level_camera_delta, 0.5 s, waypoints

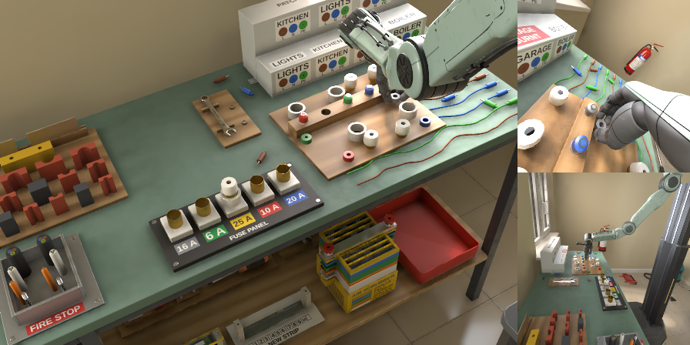R 280 936 1167, 0 100 0, 94 0 34, 17, tips 20 38 149, 30 75 150, 8 74 150, -13 49 74. Base. Camera 975, -4 71 70, 100 6 0

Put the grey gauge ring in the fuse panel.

R499463500500500500485t501510498i499495499m500494498r500502494
